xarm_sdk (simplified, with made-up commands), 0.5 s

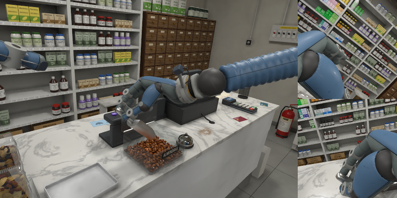R 816 -246 232, 37 60 -71, 92 -34 20, 14, tips 26 55 197, 42 96 200, 11 93 199, -19 69 90. L 714 101 480, 45 -86 -25, -89 -41 -20, 154, tips 26 17 196, 37 -167 199, 7 -168 200, -22 -169 194. Camera 282 132 523, 69 -63 -34, -66 -75 7
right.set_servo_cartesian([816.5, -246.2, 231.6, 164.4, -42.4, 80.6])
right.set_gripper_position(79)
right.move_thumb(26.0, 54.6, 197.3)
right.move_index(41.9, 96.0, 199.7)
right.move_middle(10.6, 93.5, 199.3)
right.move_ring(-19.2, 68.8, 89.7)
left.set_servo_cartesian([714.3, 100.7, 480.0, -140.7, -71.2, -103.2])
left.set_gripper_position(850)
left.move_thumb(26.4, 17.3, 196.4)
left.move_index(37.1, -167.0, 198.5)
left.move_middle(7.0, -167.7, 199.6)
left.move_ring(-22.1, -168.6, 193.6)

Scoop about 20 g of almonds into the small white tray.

right.set_servo_cartesian([813.7, -262.5, 209.0, 164.8, -45.6, 80.2])
right.set_gripper_position(0)
right.move_thumb(28.7, 81.1, 188.5)
right.move_index(39.5, 81.4, 194.8)
right.move_middle(10.1, 81.8, 193.2)
right.move_ring(-19.2, 68.8, 89.6)
left.set_servo_cartesian([714.2, 100.1, 480.1, -140.5, -71.3, -103.4])
